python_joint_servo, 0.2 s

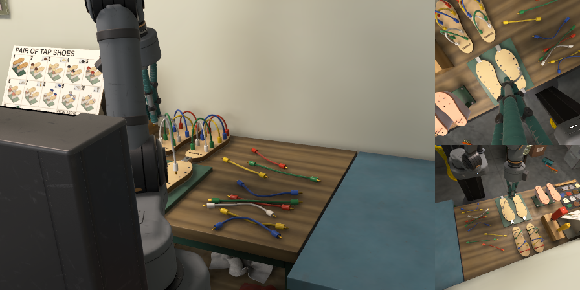R joints -29 -3 12 90 -30 82 -3, 526 252 192, 17 -1 -99, 23 -97 5, 13. Torso joints 649. Base. Camera -456 -423 598, 82 42 -39, 44 -90 -6
arm.servo_j([-0.513, -0.057, 0.216, 1.575, -0.524, 1.440, -0.053])
arm.gripper.move(0.013)
torso.move(0.649)
base.move(0.000, 0.000, 0.000)

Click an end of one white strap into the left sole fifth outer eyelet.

arm.servo_j([-0.561, -0.083, 0.243, 1.536, -0.593, 1.539, -0.062])
arm.gripper.move(0.000)
